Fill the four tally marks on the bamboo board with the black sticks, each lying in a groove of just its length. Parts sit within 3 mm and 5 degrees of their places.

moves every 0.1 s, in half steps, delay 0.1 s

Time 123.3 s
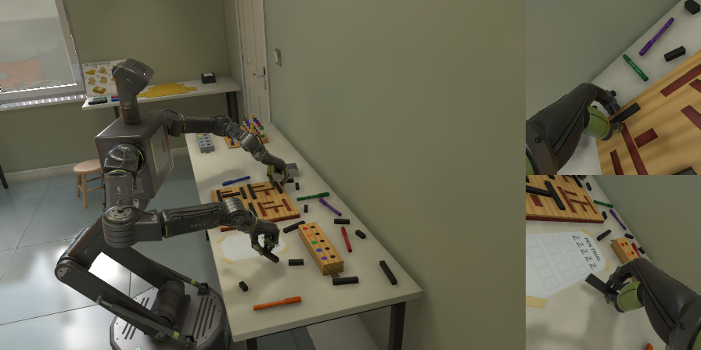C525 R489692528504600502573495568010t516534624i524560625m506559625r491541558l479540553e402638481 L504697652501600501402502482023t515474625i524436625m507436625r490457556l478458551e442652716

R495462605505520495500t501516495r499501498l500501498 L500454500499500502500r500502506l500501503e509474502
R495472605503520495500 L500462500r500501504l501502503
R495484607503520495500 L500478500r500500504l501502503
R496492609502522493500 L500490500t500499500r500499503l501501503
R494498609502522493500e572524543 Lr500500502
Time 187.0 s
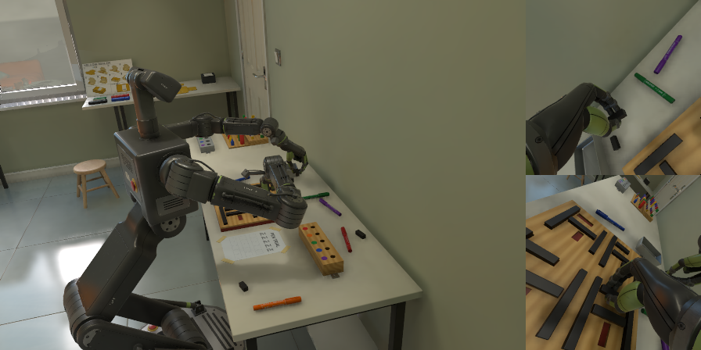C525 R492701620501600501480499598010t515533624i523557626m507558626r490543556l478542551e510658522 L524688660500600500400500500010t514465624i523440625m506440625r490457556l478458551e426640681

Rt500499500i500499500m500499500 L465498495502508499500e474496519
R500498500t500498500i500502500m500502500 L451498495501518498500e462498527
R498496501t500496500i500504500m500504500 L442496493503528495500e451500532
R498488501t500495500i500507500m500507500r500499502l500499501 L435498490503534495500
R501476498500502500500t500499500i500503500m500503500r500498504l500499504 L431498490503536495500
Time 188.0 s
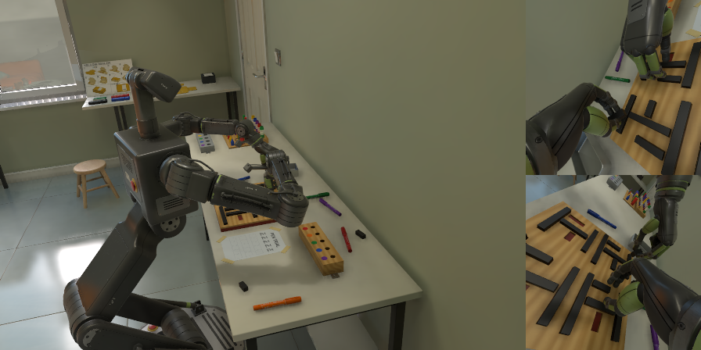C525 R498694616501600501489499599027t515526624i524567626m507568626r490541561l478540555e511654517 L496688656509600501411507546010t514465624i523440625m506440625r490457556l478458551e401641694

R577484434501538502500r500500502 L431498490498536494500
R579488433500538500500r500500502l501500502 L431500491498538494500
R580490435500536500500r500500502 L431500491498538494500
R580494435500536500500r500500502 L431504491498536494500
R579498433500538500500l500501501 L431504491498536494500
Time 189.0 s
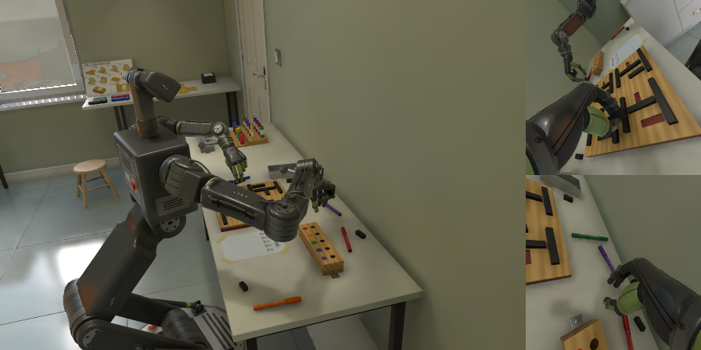C525 R541690581501600501556498583027t514526624i524568626m506568625r490540566l479539560e504645487 L459690650519598489462518591010t514465624i523439625m506440625r490457556l478458551e373643697

R580500435500536500500 L457512495497528497500
R580498435499538498500 L468512496498518499500
R576500436499538498500 L474512497498510501500
R566504443499532498500 L485506498
R552506455500526500500
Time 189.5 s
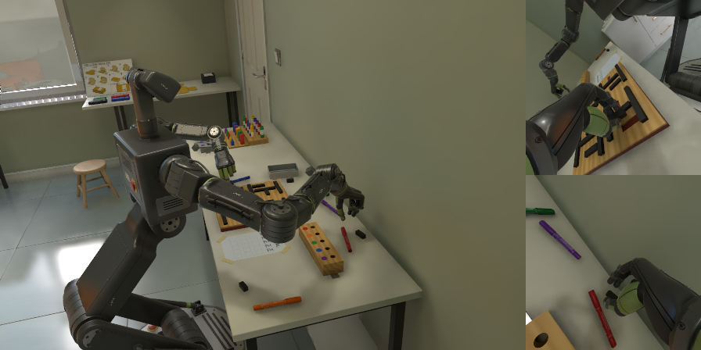C525 R563690563501600501582498558027t514526624i524568626m506568625r490540566l479539560e502644484 L448693649518597482484521596010t514465624i523439625m506440625r490457556l478458551e367644696

R539508469500518500500
R525510479499510498500
R511506489
hold
hold
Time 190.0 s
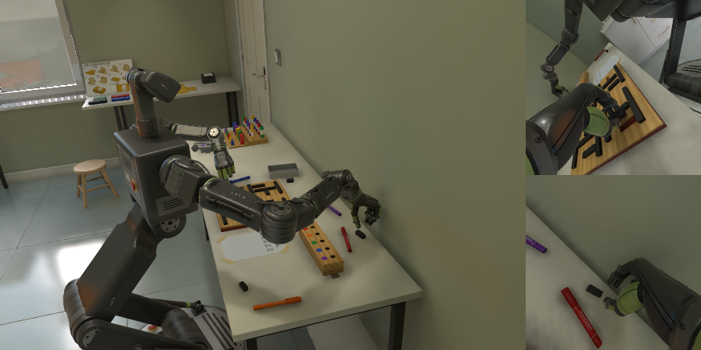C525 R573693555502600501589498545027t514526624i524568626m506568625r490540566l479539560e502645484 L448694649517597482484521596010t514465624i523439625m506440625r490457556l478458551e367644696

hold
hold
R493522519 L493506506
R490544534 L489512513498496501500t502485495m500509496
R492548525501500502500e507514517 L492514510
R496538509 L497512503
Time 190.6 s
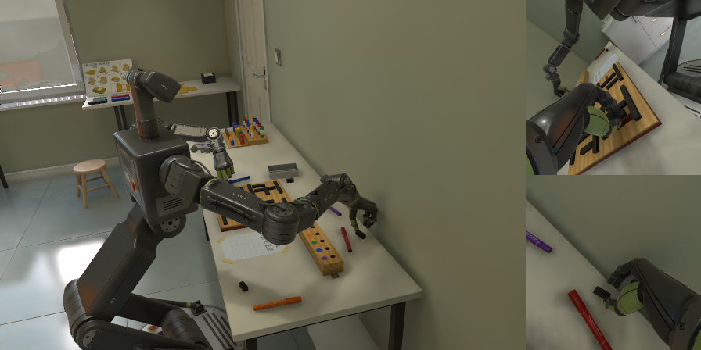C525 R572699560502600501589498546027t514526624i524568626m506568625r490540566l479539560e503647487 L447696650517597482482521596010t515465624i523440625m506440625r490457556l478458551e366644696

R498530499 L498514499
R498526499 L498512499
R498512501 L498506499
R498502501 L500502500
R498502499t501500500
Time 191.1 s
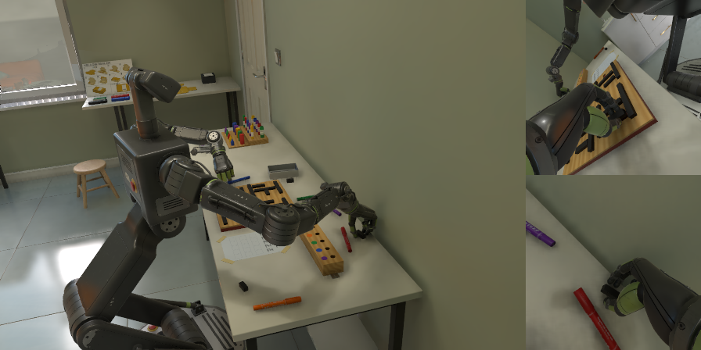C525 R572706560502600501589498546027t514526624i524568626m506568625r490540566l479539560e503649488 L446699650517597482482521596010t515465624i523440625m507440625r490457556l478458551e365645695

hold
hold
R498496499 L498498499
R498490499t501505500i500494499m500496500 L496500499
L494502500498500501500
Ri500495500m500496500 L493500498497500505500
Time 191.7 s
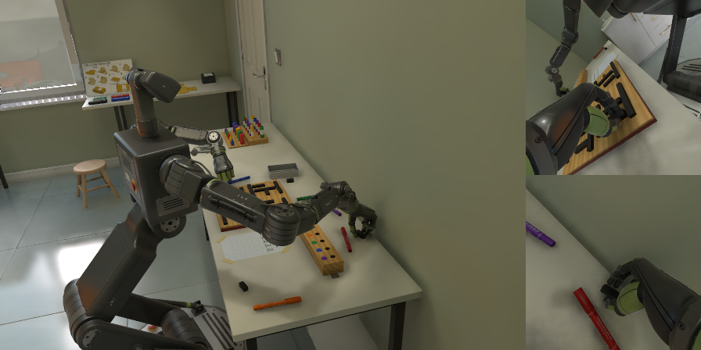C525 R572705560501600501589499546023t515528624i524565625m506566625r490540566l479539560e503649488 L446699651517597481482522596010t515465624i523440625m507440625r490457556l478458551e365646695

Rt500504500i500496500m500496500 L498502499498500515500
Ri500496500m500496500 L502504499498500523500
Rt500503500i500495500m500496500 L501504504503500518500
Ri500498500m500496500 L497502505511500510500e518488504
Rt500499500i500501500m500496500 L498502499520500507500
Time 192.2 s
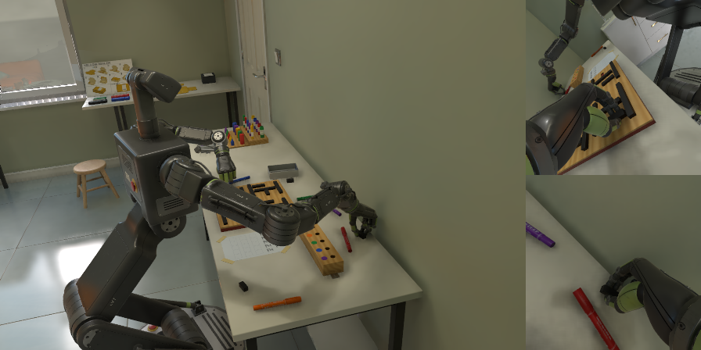C525 R572705560501600501589498546013t515532624i524559626m506561625r490540566l479539560e503649488 L447700651505598482479519596010t514465624i523440625m507440625r490457556l478458551e370647696

R498498501t500503499i500498499m500499499 L498504494524500506500
Rt501510497i499494498m500498498r500500498l500500498 L498502494520500505500
Rt501517495i498491498m500495498r500500497 L499502496513500503500
Rt501518494i498492497m500493497l501500497 L498500499507500502500
Ri498492497r500500497 L498500499
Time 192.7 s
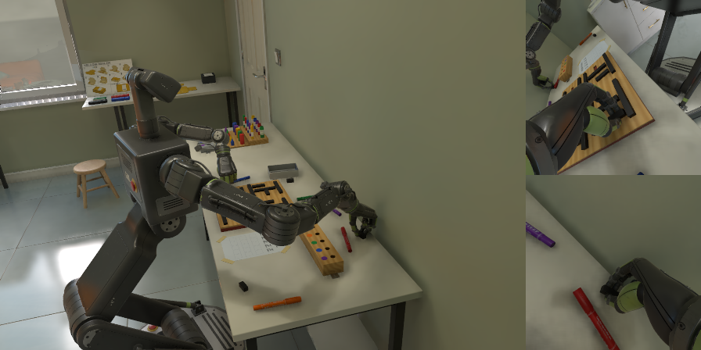C525 R572705560501600501589498546010t515533624i524558625m506559625r490540564l479539558e503648488 L447700650501600498478502598010t515465624i523439625m507440625r490457556l478458551e374644697

Rt502516495i499491497r500500497l501501498
Rl500500498
R498496501r500500497l500500498 Lt502489496i500506498m499507497
R498488501 Lt501496499i500502499m500502499
R496478501m499493497r500501497l500501498 Lt500501500i500499500m500499500
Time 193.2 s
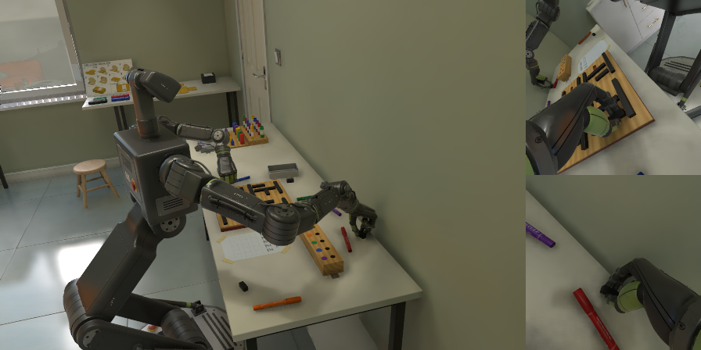C525 R572705560501600501589499546010t515533624i524558625m506559625r490540560l479540555e503648488 L447700650500600498478502598011t515465624i524440625m506440625r490457556l478458551e374644697

R486468508501498498500 L498498501t500503500i499496500m500497500
R472462520501494498500 L498496501t500504500m500496500
R451458534499488496500r500501498l500501498 L498488501i500497500
R434456547498484494500 L499476502t500506500i500496500m500495500r500501502l500501501
R424458556500482494500 L502468514500496500500r500503503l500501503
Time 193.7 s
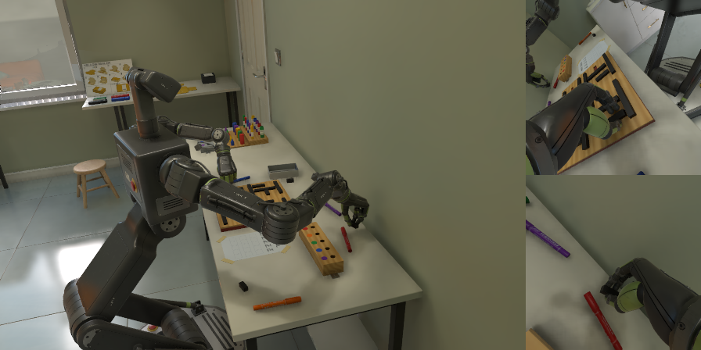C525 R564696566504600501586496551010t515533624i524558625m506559625r490541557l478541552e503646486 L447699650500600498478502598019t514469624i523435625m506435625r490457556l478458551e374644697

R419462559500482494500t503516495r499501499 L504464530500490500500i500498500r500502506l500501503
R415470562500482494500 L508464554500480500500r500501504l501502506
R413478563500482494500e511500520 L510464576500472500500t501501500l500500503
R413488563500482494500 L512466590502468499500r500500502l500500503
R413494563501480496500 L513468596502466499500r500500502l500500502
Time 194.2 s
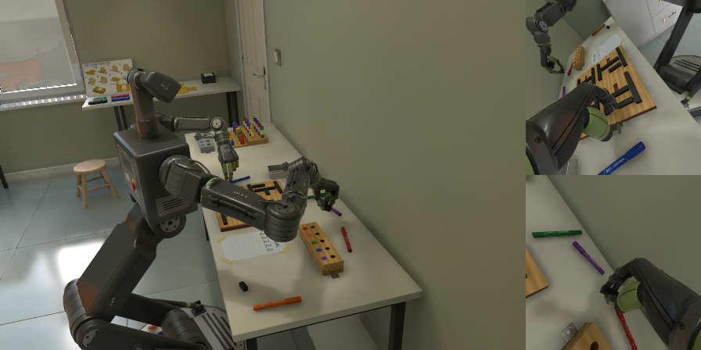C525 R542688582510599503576490565010t515533624i524558626m506559625r490542556l478542551e504646488 L449690664500600498462502593026t515474624i523433625m506432625r490459562l478460557e370640697

R413498563503480495500 L514470598500466500500r500500502l501501503
R411500563502482493500 L516468599500468500500r500500502
R411500561502482493500 L516468597502468499500r500500502
R413498561503482495500 L514470598502468499500r500500502
R415498560503482495500e513520565 L513470596502468499500e510486499
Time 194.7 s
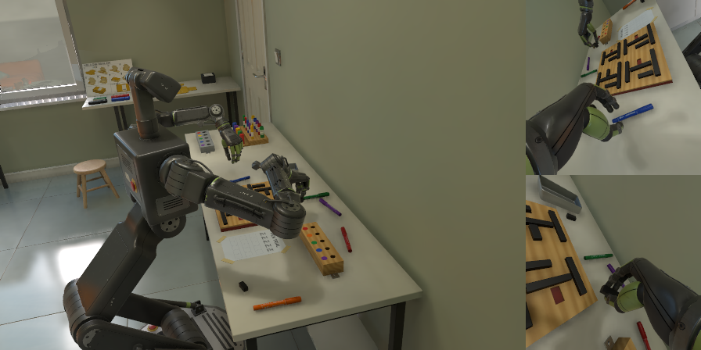C525 R519688600516599507562485577010t515533624i524558626m506559625r490542556l478542551e507652500 L453681691501600498436502576027t515474624i523433625m506432625r490460565l479461560e367637697

R413498561503482495500e511518572 L514468591502468499500e517484502
R415498560503482495500 L513472581502472499500
R416500558503482495500 L510476568502476499500
R423500552503484495500 L507482550502484499500
R435498544503486495500 L504486532502492499500
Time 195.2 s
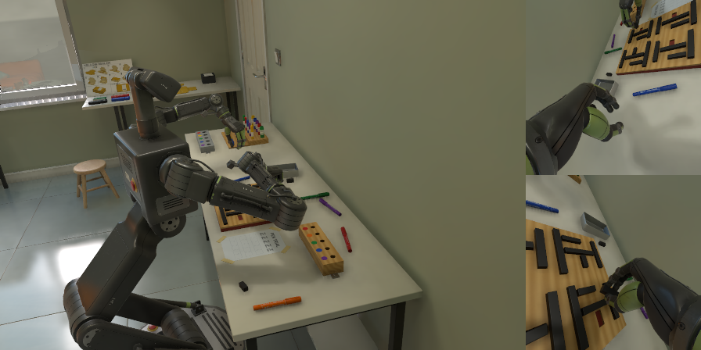C525 R496688617519597512548480586010t515533624i524558626m506559625r490542556l478542551e509658520 L456675714502600499418502557027t515474624i523433625m506432625r490460566l479461560e371635698

R452498531 L502492516
R468498521
R484498510500498500500
hold
Rt502516495i498490496r500501500
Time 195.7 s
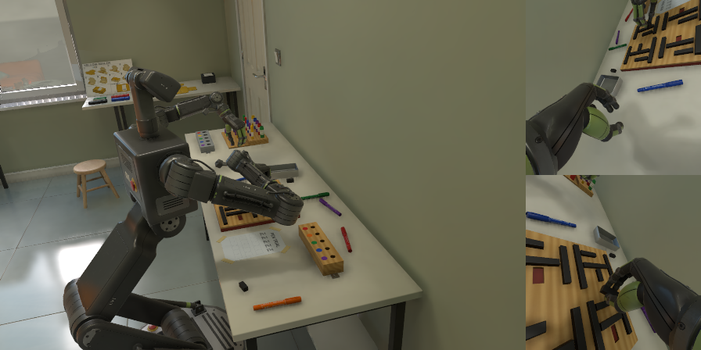C525 R486688624520597513543479588010t515533624i524558626m506559625r490542556l478542551e508662532 L457674718502600499417502555027t515474624i523433625m506432625r490460566l479461560e374634698

hold
hold
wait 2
R501498496 L501496496
hold
hold
